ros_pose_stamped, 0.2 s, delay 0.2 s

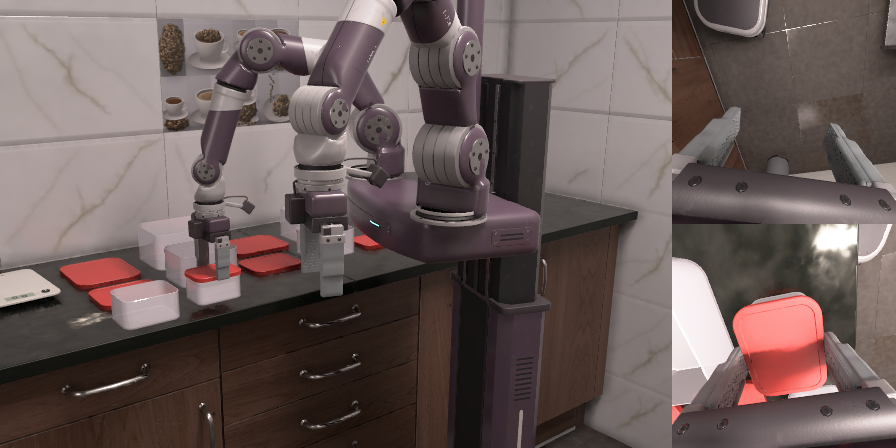R 414 -255 916, -1 0 -100, -34 94 0, 84. L 336 366 1094, 0 0 -100, 0 100 0, 94. Base. Camera 585 1277 1411, -28 -93 -25, -96 29 0
right_pose: {position: {x: 0.4142, y: -0.2545, z: 0.9157}, orientation: {x: 0.173, y: -0.985, z: -0.002, w: 0.003}}
right_gripper: {position: 0.0839}
left_pose: {position: {x: 0.3360, y: 0.3662, z: 1.0942}, orientation: {x: 0.000, y: -1.000, z: 0.001, w: 0.001}}
left_gripper: {position: 0.0940}
base: {forward: 0.0000, left: 0.0000, turn_left: 0.000}

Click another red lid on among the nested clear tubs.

right_pose: {position: {x: 0.4132, y: -0.2542, z: 0.8995}, orientation: {x: 0.172, y: -0.985, z: -0.002, w: 0.002}}
right_gripper: {position: 0.0739}
left_pose: {position: {x: 0.3354, y: 0.3666, z: 1.0942}, orientation: {x: 0.000, y: -1.000, z: 0.001, w: 0.001}}
